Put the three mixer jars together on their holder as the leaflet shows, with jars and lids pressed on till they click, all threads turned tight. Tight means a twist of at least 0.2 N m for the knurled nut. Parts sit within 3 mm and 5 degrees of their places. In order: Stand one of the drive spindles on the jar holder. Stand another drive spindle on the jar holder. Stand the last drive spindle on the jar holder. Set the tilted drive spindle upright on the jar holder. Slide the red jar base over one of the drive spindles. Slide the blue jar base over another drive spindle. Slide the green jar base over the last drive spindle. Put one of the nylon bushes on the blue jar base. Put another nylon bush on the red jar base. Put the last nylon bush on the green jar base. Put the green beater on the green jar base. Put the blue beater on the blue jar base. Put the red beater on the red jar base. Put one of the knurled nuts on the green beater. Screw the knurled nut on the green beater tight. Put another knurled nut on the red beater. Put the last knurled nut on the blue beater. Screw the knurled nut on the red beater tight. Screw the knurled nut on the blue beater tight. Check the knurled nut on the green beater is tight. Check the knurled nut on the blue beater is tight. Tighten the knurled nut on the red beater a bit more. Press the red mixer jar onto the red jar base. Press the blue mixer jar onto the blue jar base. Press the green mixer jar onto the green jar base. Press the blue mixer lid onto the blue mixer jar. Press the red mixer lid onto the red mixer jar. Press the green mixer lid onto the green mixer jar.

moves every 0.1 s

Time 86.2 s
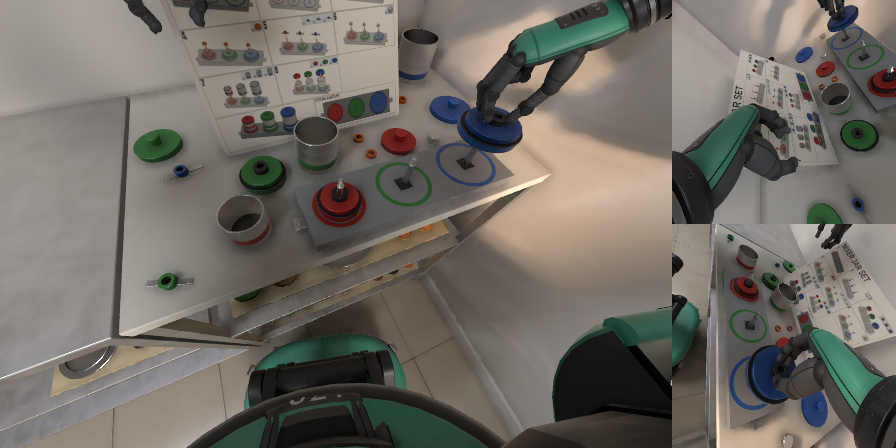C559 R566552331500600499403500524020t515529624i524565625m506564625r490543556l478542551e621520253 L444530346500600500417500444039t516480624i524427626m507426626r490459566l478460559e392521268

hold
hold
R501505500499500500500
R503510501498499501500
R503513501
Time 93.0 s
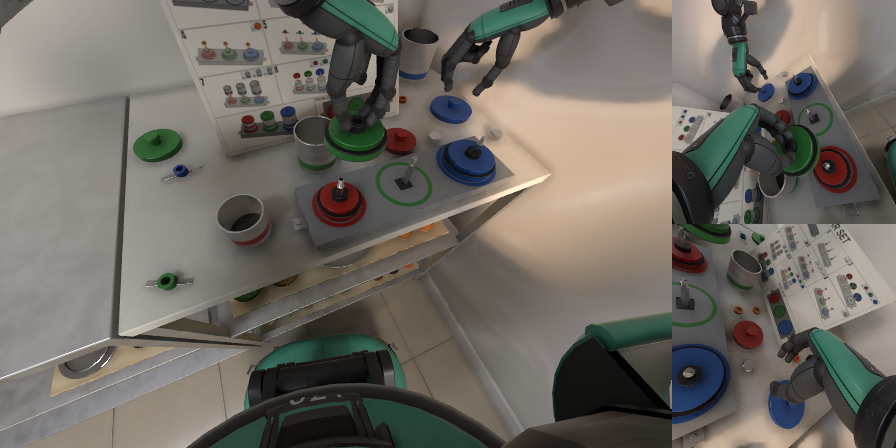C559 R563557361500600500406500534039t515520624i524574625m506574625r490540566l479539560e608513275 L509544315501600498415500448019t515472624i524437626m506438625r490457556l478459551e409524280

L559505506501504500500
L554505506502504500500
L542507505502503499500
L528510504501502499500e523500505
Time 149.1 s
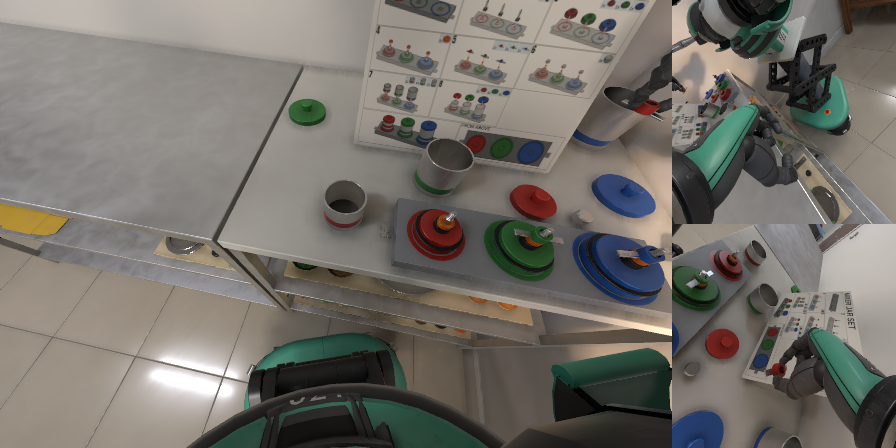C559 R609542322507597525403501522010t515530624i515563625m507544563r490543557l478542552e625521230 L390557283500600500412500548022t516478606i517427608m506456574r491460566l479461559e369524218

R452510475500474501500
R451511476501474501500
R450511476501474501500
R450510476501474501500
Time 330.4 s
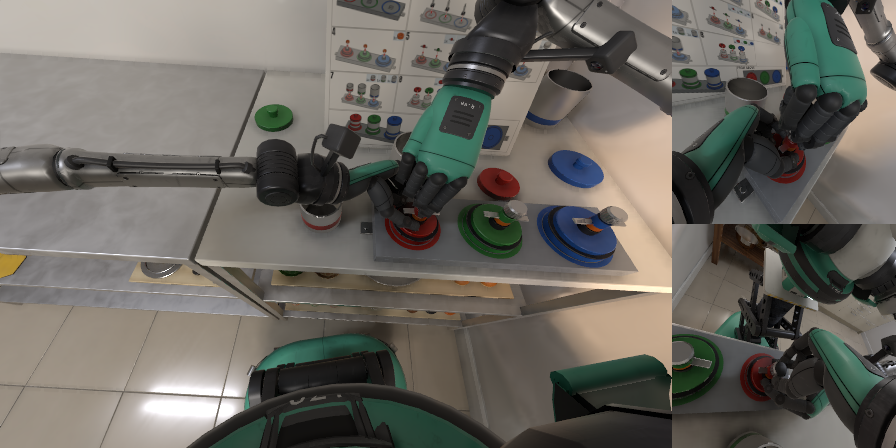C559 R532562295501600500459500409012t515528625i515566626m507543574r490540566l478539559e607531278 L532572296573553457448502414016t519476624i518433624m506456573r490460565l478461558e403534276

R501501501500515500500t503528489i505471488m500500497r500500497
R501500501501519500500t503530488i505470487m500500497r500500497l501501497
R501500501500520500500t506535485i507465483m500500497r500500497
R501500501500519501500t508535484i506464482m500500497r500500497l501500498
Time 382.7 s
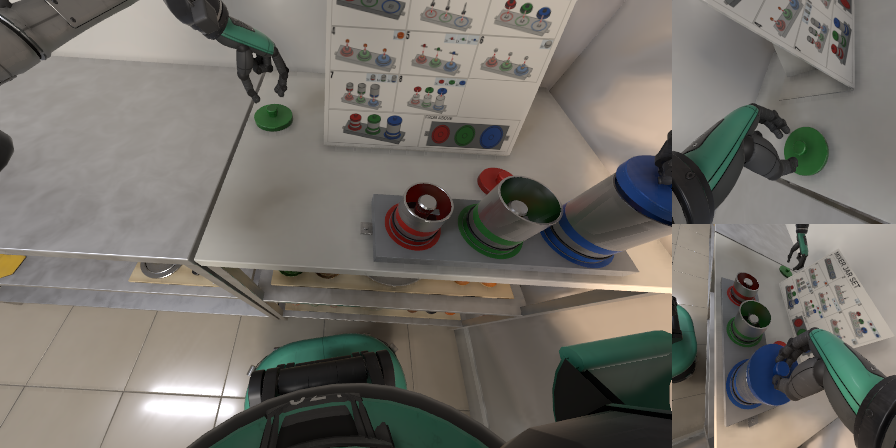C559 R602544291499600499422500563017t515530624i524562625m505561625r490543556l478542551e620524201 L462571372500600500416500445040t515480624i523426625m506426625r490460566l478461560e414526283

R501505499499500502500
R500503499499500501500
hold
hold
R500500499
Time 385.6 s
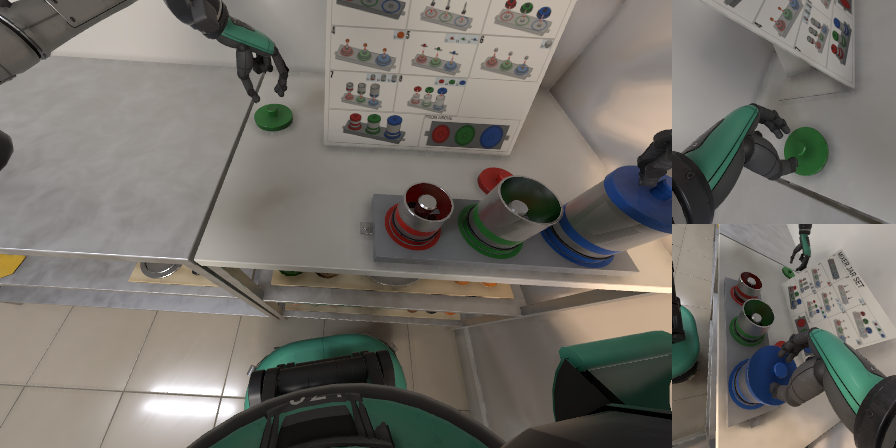C559 R602544291498600499421499562043t515516624i524574625m506574625r490540561l479540556e619525200 L462571372500600500416500445040t515480624i523426625m506426625r490460566l478461560e414526283

R495477507500496500500t500502500r500499505l500500502e507499518
R490484515500493499500r500500504l500500502
R483497528500487499500
R477508539500483500500
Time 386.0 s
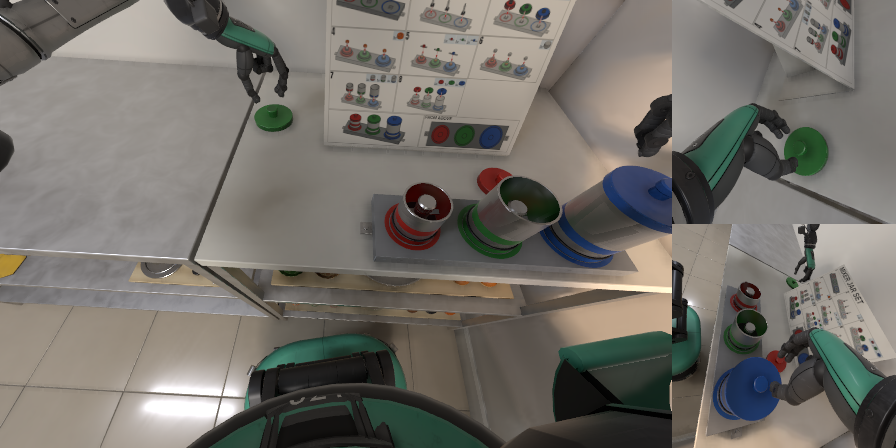C559 R597540299499600498413500550040t515519624i524573625m506574625r490540565l478540558e623524212 L462571372500600500416500445040t515480624i523426625m506426625r490460566l478461560e414526283

R473515546501479500500r500500501l500500501
R472519546501478499500
R475528540501476499500
R480536533501476500500l501499501
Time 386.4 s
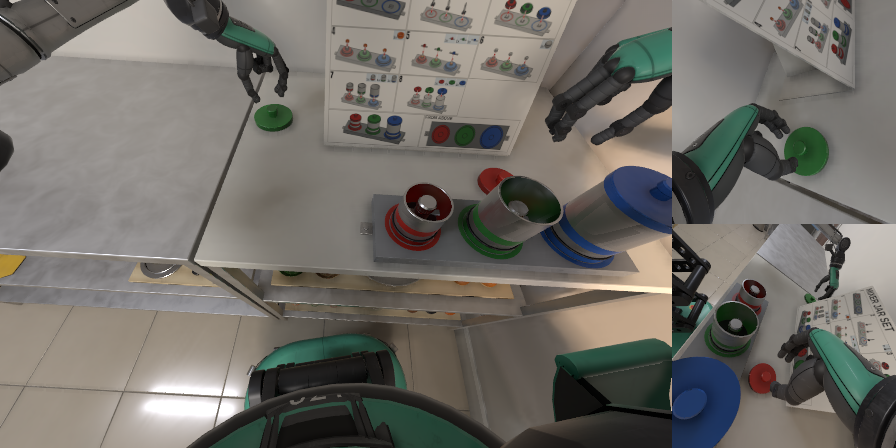C559 R586550317500600498402500518040t515519624i524573625m506574625r490540566l478540559e625523236 L462571372500600500416500445040t515480624i523426625m506426625r490460566l478461560e414526282

R487542522502478500500
R492544513502482500500
R497537505501488500500
R499527501
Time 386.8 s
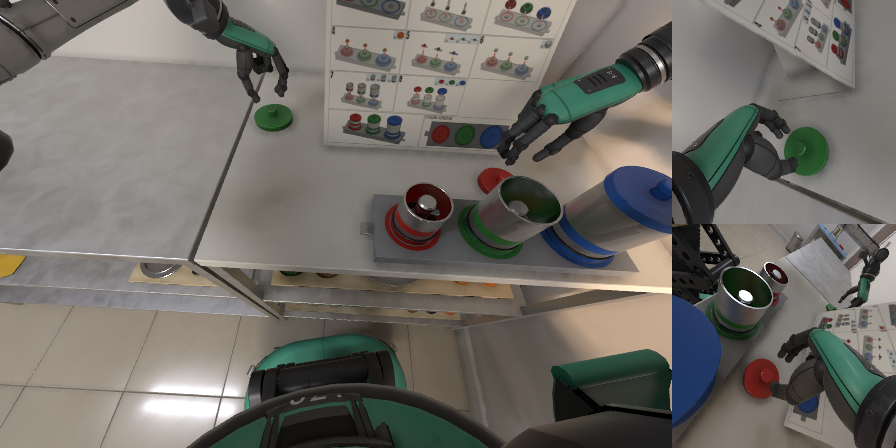C559 R583567322500600499400500495040t515519624i524573625m506574625r490540566l479539560e623525246 L462571372500600500416500445040t515480624i523426625m506426625r490460566l478461560e414526282

R500516500
R500508499
R500503499500499500500
hold
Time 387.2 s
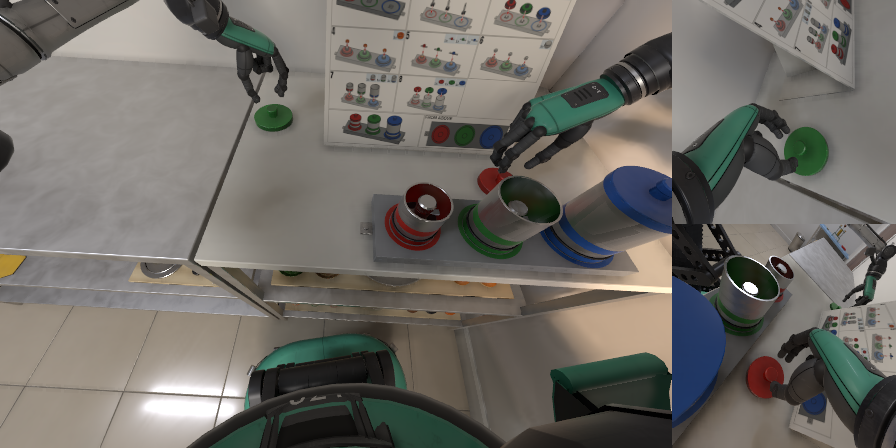C559 R583570322500600500400500494040t515519624i524573625m506574625r490540566l479539560e623525246 L462571372500600500416500445040t515480624i523426625m506426625r490460566l478461560e414526283

R500500500500500500500
hold
R500501500
R501509500
R501518501501501500500
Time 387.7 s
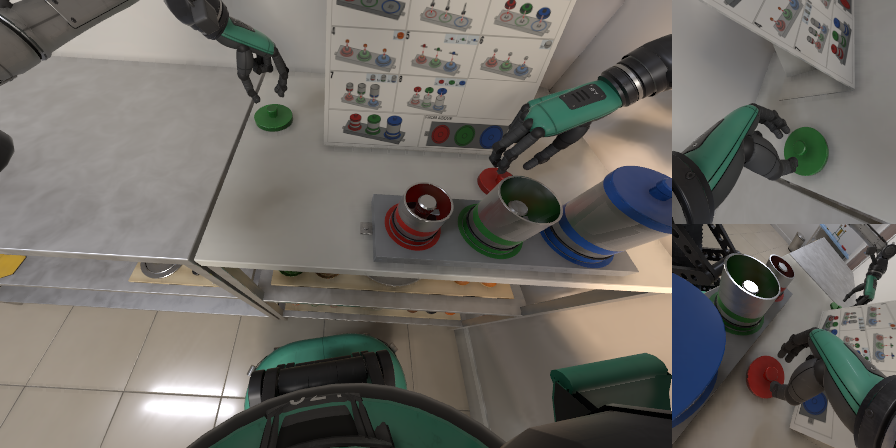C559 R583571323500600500400500495040t515519624i524573625m506574625r490540566l479539560e623525246 L462571372500600500416500445040t515480624i523426625m506426625r490460566l478461560e414526283

R501520501
R500517500
R500510500
hold
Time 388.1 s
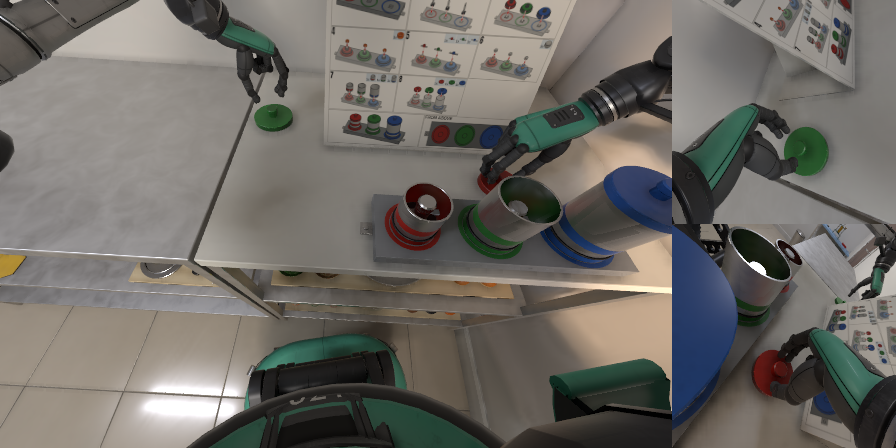C559 R584579323500600500400500496040t515519624i524573625m506574625r490540566l479539560e623526246 L462571372500600500416500445040t515480624i523426625m506426625r490460566l478461560e414526283

hold
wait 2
R500499499500498500500t500502500i500497500m500498500
R500499499499497500500t500504500i500495500m500496500
R500499499t500504501i500495500
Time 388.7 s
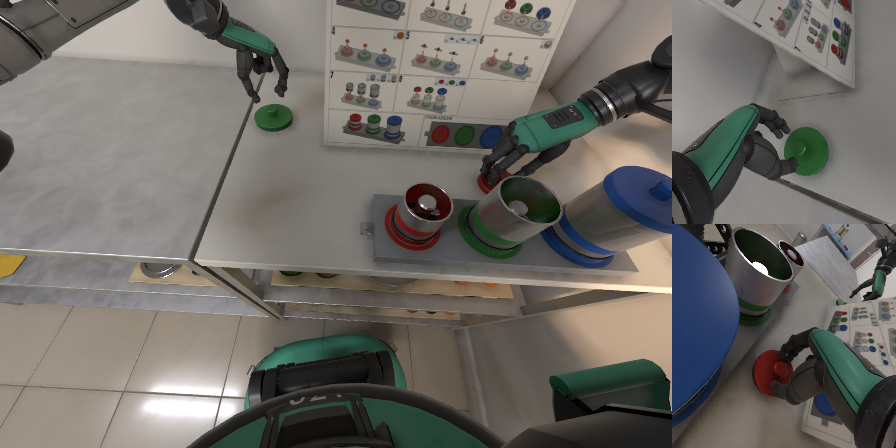C559 R584579323500600500400500493036t515521624i524571625m506572625r490540566l479539560e623526247 L462571372500600500416500445040t515480624i523426625m506426625r490460566l478461560e414526283

Ri500495500m500496500
Rt500503500i500495500m500496500
Rt500505500i500495500m500496500
Rt500505500i500495500m500496500
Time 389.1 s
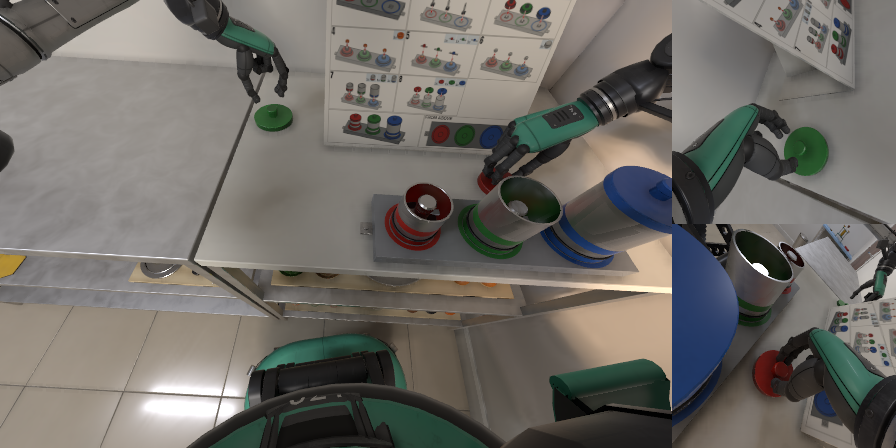C559 R584579323500600500400500493026t515525624i524564625m506567625r490540566l479539560e623526247 L462571372500600500416500445040t515480624i523426625m506426625r490460566l478461560e414526283

Rt500504500i500495500m500496500
Rt500499500i500499500m500496501
Rt500499500m500496501
Rm500495500
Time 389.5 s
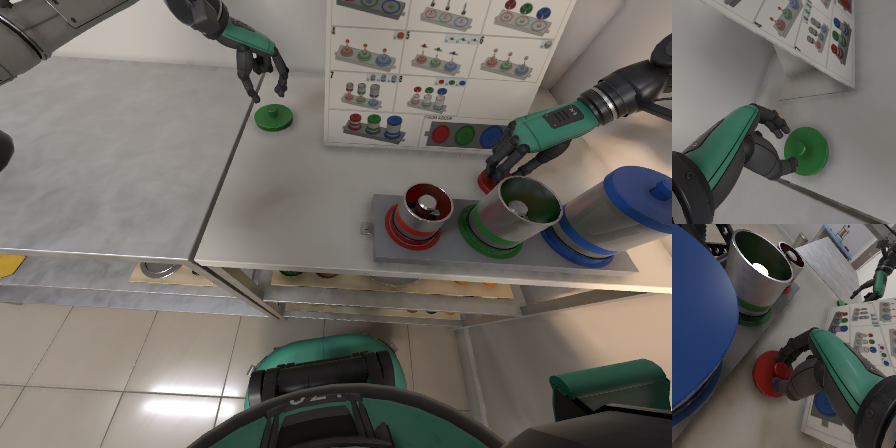C559 R584579323500600500400500493022t515525625i524563626m506562626r490540566l479539560e623526247 L462571372500600500416500445040t515480624i523426625m506426625r490460566l478461560e414526283

R499498500m500494500
R498487499500499500500t500507499i500497499m500497499
R494474499500497500500t501515496i499494498m500496497r500500498l500500498
R482466497500494500500t501521494i499491497m499493495r500500497
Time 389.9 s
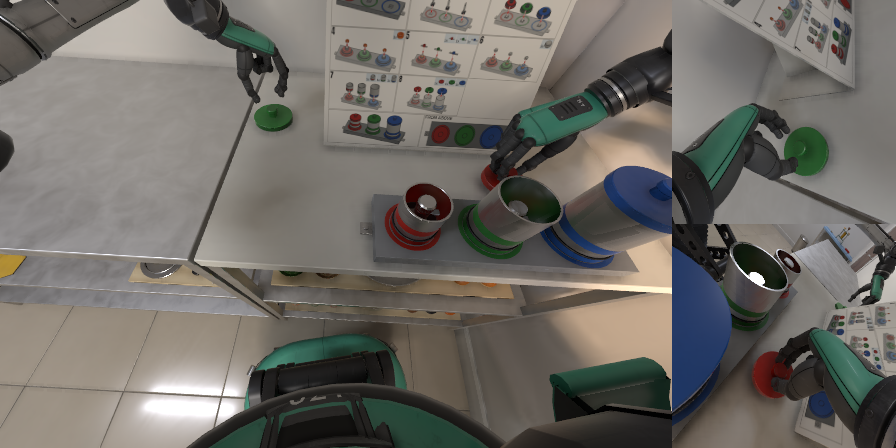C559 R583574322500600500400500491020t515526625i524561625m506560626r490540566l479539559e623525247 L462571372500600500416500445040t515480624i523426625m506426625r490460566l478461560e414526283

R468464496500491500500t501517495i499492498m499493496l501500497
R456466494500489499500t501515496r500500497
R449468491500488499500r500500497l501501497
R447471485500490500500r500500497e493495520
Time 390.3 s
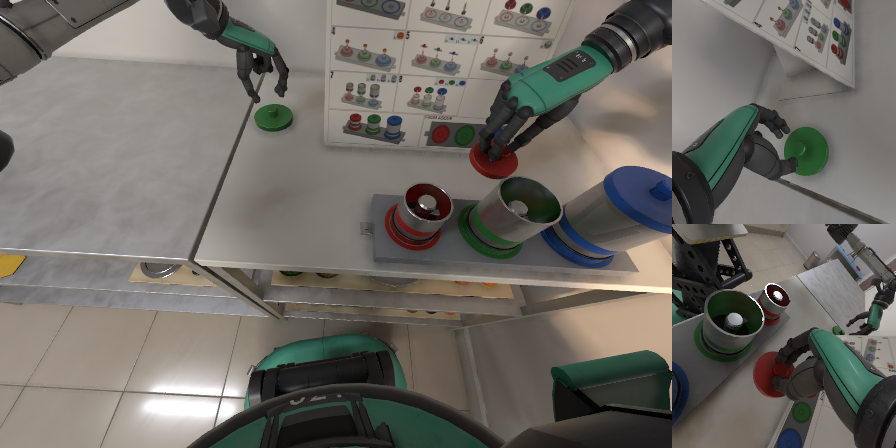C559 R566559320501600500403501476018t515528624i524561625m506560625r491540562l479539556e621525255 L462571372500600500416500445040t515480624i523426625m506426625r490460566l478461560e414526283

R448473478500491501500
R451478469500489501500t502516495i498492497m500493497r500500497l500500498
R455485462499486500500t502518495i498490497m500492497l500500498
R460489460499486500500t502520494i498489496m500491496r499501497l500500498
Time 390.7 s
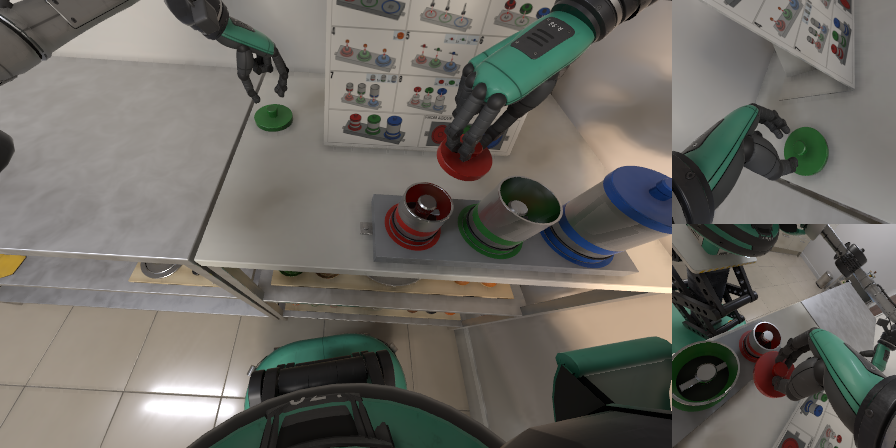C559 R547551310501600500407501463018t515528624i524561625m506560625r491540559l479540553e618523261 L462571372500600500416500445040t515480624i523426625m506426625r490460566l478461560e414526283

R465493462499487501500t503521493m500490496l500501499
R473498470499490501500l500501499
R482504480499492501500m500491496r500501499l500501499
R491508490t502518495i498491497m500492497r500502499
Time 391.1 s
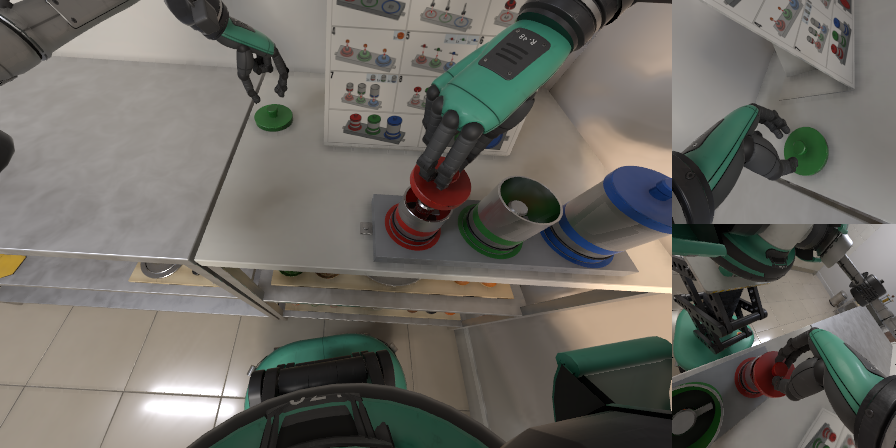C559 R533549295501600500415501447018t515528624i524561625m506560625r490541557l479541552e616523265 L462571372500600500416500445040t515480624i523426625m506426625r490460566l478461560e414526283

R497510496t502515496i498492497m500494497l500501499
R500508499500500500500
R501506500r500501499
R500503500m499494498
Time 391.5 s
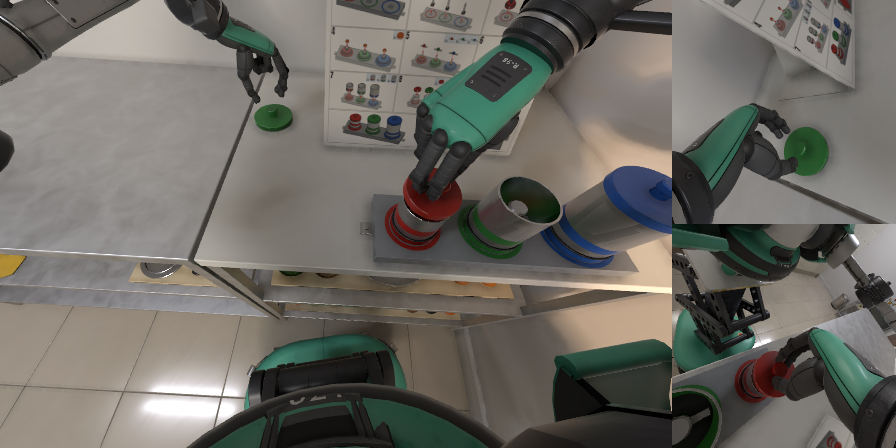C559 R532552294501600500416500445018t515528624i524561625m507560625r490543556l478542551e616524265 L462571372500600500416500445040t515480624i523426625m506426625r490460566l478461560e414526283

R500501500
hold
hold
R500501500498500499500
